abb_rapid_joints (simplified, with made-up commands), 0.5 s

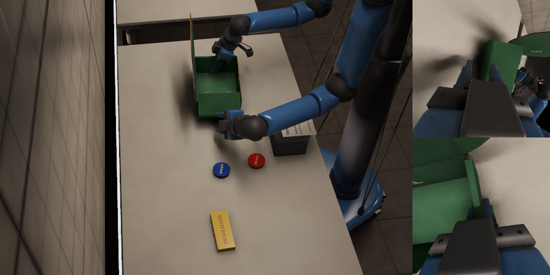R joints -16 -4 100 -9 -74 20, 485 -137 923, 39 -5 -92, -6 -100 3, 14. L joints 22 1 90 53 -85 -16, 499 195 971, 38 -70 -60, -4 -66 75, 40. Torso joints 834. Base. Camera 650 1415 2299, -6 -66 -75, -100 9 0
T_ROB_R: MoveAbsJ [-15.8,-4.1,99.7,-9.1,-74.0,19.6], v10, fine, tool0;
T_ROB_R: g_MoveTo 14.4;
T_ROB_L: MoveAbsJ [22.2,0.9,90.0,53.0,-85.5,-15.7], v10, fine, tool0;
T_ROB_L: g_MoveTo 40.5;
Set_torso [834.5];
Set_base [0.0,0.0,0.0];

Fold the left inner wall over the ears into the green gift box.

T_ROB_R: MoveAbsJ [-16.2,-4.0,99.0,-10.0,-73.4,20.1], v10, fine, tool0;
T_ROB_R: g_MoveTo 11.8;
T_ROB_L: MoveAbsJ [15.5,-1.6,92.6,52.0,-80.1,-10.8], v100, fine, tool0;
Set_base [0.1,0.0,0.0];
